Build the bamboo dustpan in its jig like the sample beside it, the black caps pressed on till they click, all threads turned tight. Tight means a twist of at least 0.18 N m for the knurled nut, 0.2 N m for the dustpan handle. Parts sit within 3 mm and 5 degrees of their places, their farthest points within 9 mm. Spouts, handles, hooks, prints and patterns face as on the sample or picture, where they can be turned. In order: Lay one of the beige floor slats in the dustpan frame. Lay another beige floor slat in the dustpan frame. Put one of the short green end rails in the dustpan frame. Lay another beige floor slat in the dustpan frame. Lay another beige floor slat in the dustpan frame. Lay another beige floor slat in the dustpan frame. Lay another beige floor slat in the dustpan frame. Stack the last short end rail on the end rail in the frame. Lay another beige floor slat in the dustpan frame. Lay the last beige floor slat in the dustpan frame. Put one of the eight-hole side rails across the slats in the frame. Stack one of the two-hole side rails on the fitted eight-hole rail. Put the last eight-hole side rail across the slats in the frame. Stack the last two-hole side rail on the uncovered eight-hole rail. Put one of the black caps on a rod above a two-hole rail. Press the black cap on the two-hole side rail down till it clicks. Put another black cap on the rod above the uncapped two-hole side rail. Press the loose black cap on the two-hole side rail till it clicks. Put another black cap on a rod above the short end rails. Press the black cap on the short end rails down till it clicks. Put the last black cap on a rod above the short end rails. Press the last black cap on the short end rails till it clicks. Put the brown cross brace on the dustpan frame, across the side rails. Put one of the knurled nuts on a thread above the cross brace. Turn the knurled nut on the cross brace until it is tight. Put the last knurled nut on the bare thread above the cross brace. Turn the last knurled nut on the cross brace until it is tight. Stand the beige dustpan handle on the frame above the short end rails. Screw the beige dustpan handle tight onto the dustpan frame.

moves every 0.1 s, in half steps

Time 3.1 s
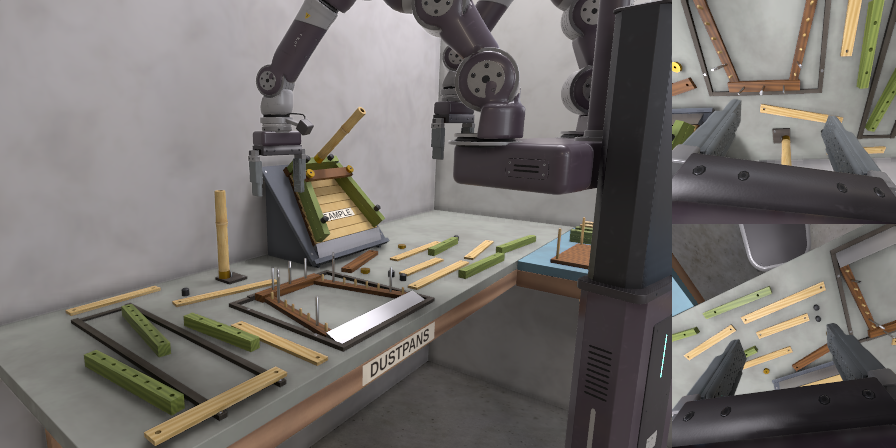C512 R571526536500600500420500440094e615416526 L469544500500600499419500441094e514436484

R504498499 L504498499
B502503500
B506511499
L500498500 B512522498
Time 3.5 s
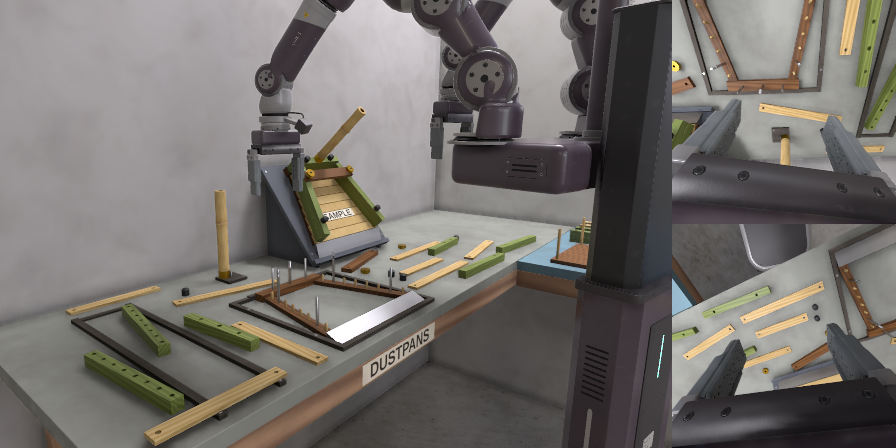C512 R569526536499600500420499440094e613416526 L467543500500600499419499441094e512436484

B517533497
B523542496
B527550495
B530555494
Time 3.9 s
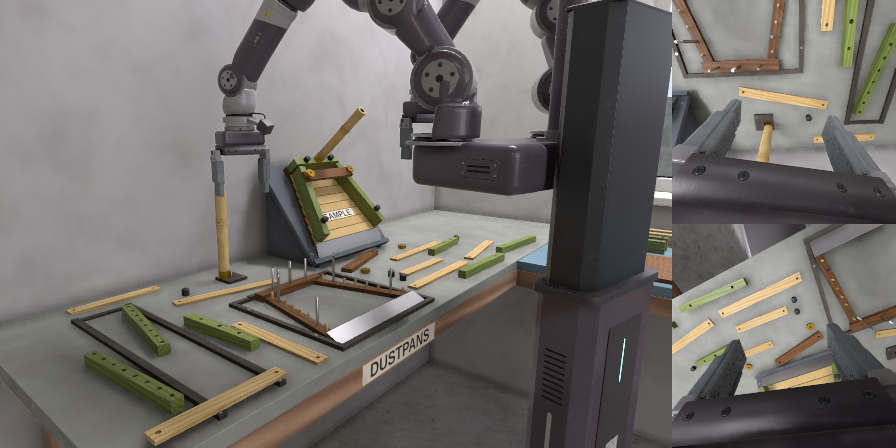C512 R548526533499600500419500441094e595416524 L446544499500600499419500442094e494436482

B531559494
B532560494
B532558494
B530554494
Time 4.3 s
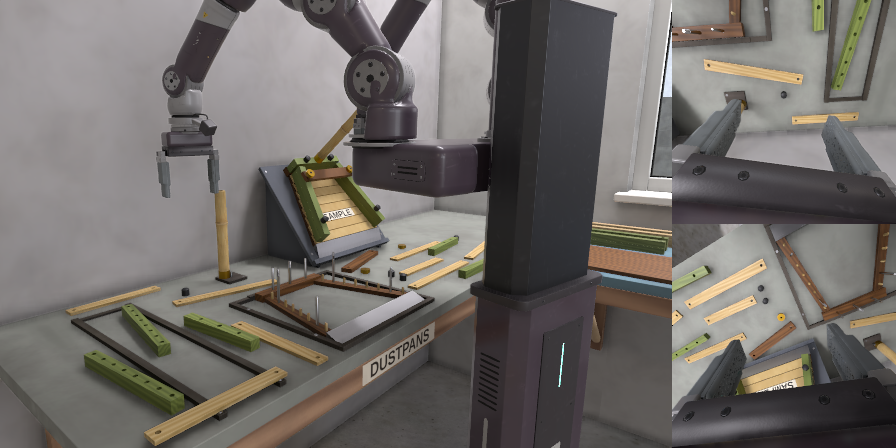C512 R521526530500600500418500442094e569416520 L418544498501600500418500443094e467436480

B526549495
B522542496
R508498498 B517532497
B512521498
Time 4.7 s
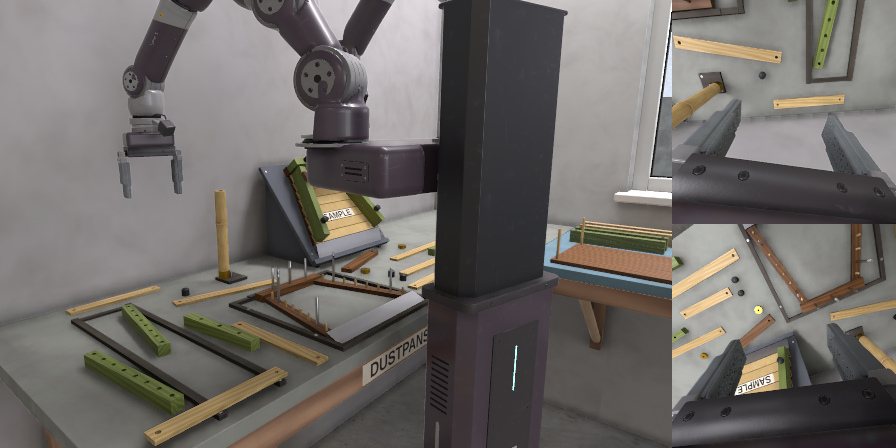C512 R503526529500600500418500443094e550416517 L400544497501600499417500444094e447436479

B506510499
hold
hold
hold
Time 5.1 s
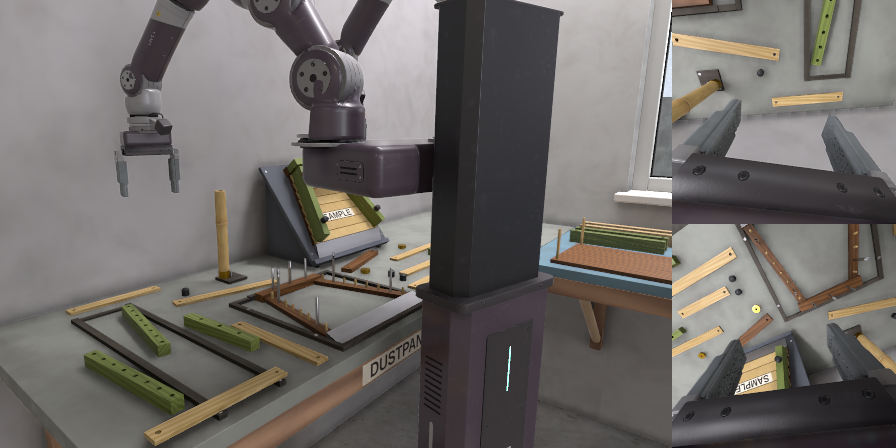C512 R503526529499600500417500444094e547416517 L400543498500600499417500444094e444436479

hold
hold
hold
hold
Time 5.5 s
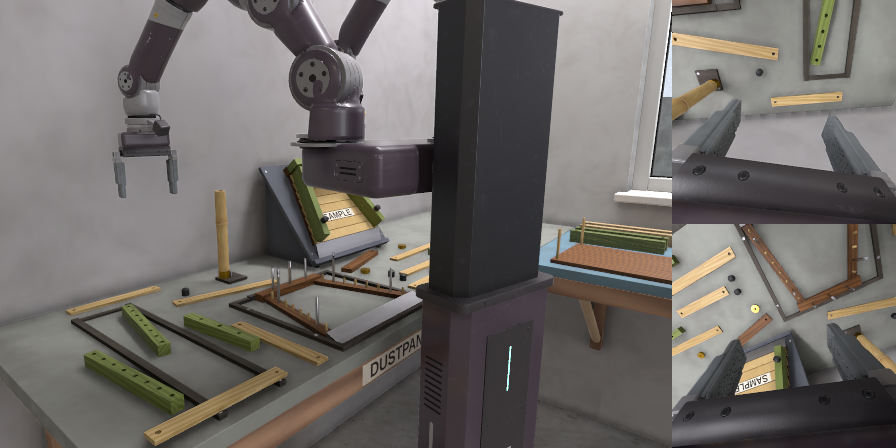C512 R502526529500600500418500443094e546416517 L399544497501600499417500444094e444436479

hold
hold
hold
R509508504500504500460 L498504498500504500464
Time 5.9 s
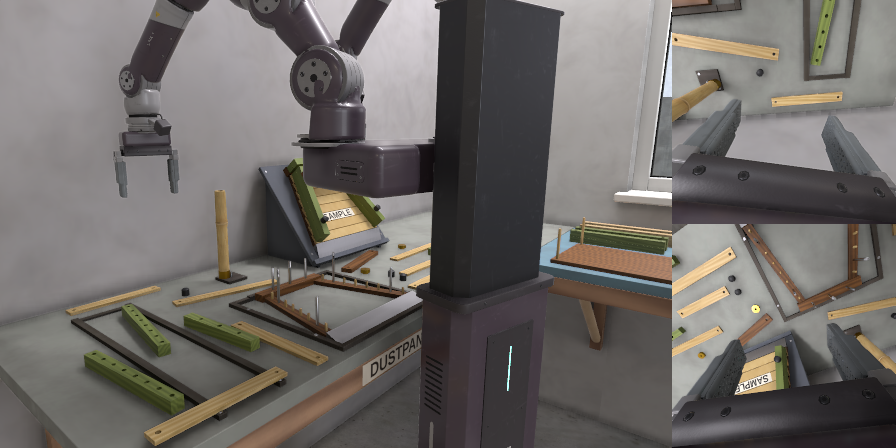C512 R503526529500600500417500444094e546416517 L399544498500600499417500445094e444436479

R518522511500508500460 L493510497500510500500
R533544520500516500460 L489522496500520502500
R547564529500524500482 L482532493502528502500
R556580538500530500500 L476540493502536502500
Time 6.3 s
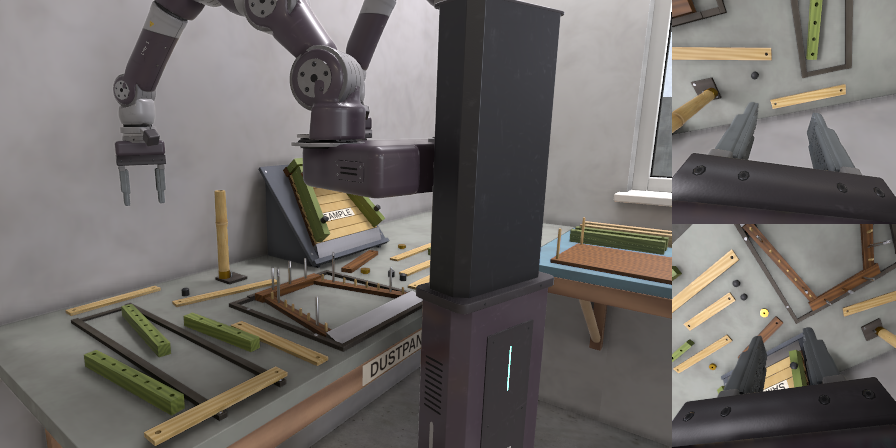C512 R509537534500600500411500455044e543419521 L396550496500600500409500458058e441440479

R561586541500532500500 L472544491500540502500
R564588542502532500500 L474546491498540500500
R564588542502532500500 L474546491500540500500
R563588540502532500500 L473546489500540502500
